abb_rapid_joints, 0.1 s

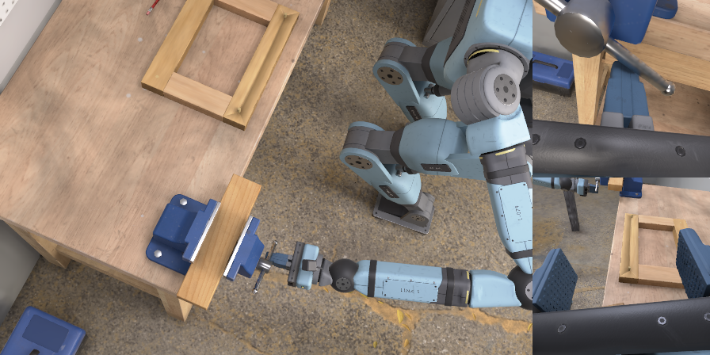R joints 46 17 -18 113 -79 73 -40, 517 -77 311, -6 99 -9, 96 8 26, 94. L joints 114 134 -130 111 20 8 -135, 335 739 3, 98 15 -14, 15 -99 1, 0. Torso joints 227. Camera 342 1084 1442, 5 -34 -94, -92 -39 9
T_ROB_R: MoveAbsJ [46.3,17.0,-17.9,113.5,-79.1,73.2,-40.5], vmax, fine, tool0;
T_ROB_R: g_MoveTo 94.0;
T_ROB_L: MoveAbsJ [114.2,134.4,-130.4,110.6,20.1,8.4,-135.3], vmax, fine, tool0;
T_ROB_L: g_MoveTo 0.0;
Set_torso [226.5];

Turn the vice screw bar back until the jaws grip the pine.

T_ROB_R: MoveAbsJ [46.2,17.1,-17.7,113.5,-79.0,73.2,-40.5], vmax, fine, tool0;
T_ROB_L: MoveAbsJ [110.5,134.7,-125.4,116.6,20.4,4.4,-133.4], vmax, fine, tool0;
T_ROB_L: g_MoveTo 0.1;
